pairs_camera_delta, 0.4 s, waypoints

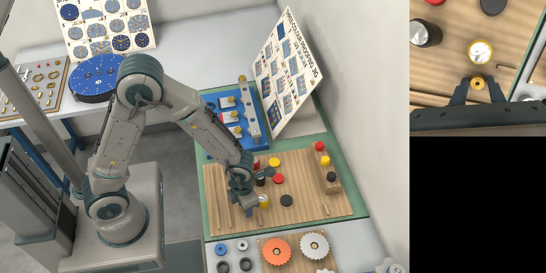R 124 219 1146, 14 64 75, 40 66 -64, 36. Base. Camera 1037, -14 -64 -75

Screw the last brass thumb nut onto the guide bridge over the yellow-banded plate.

position x=+0 y=+0 z=+0 rotation rx=+0.0 ry=+0.0 rz=-0.1 grip=-36 | base forward=+0 left=+0 turn_left=+0.0
